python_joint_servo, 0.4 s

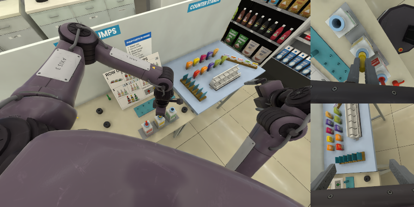R joints 6 -2 9 135 18 -101 23, 493 -290 1192, 64 0 -77, -58 -65 -49, 110. L joints 90 24 -115 105 -65 -7 88, 400 77 974, 0 0 -100, -99 -15 0, 10. Torso joints 886. Base. Camera 119 20 1581, 47 16 -87, 31 -95 0
right.servo_j([0.108, -0.035, 0.157, 2.354, 0.306, -1.771, 0.409])
right.gripper.move(0.110)
left.servo_j([1.571, 0.427, -2.014, 1.838, -1.141, -0.117, 1.533])
left.gripper.move(0.010)
torso.move(0.886)
base.move(0.000, 0.000, 0.000)

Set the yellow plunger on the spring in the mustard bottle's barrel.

right.servo_j([0.109, -0.035, 0.157, 2.352, 0.306, -1.771, 0.409])
left.servo_j([1.520, 0.409, -2.039, 1.786, -1.101, -0.150, 1.494])
left.gripper.move(0.000)
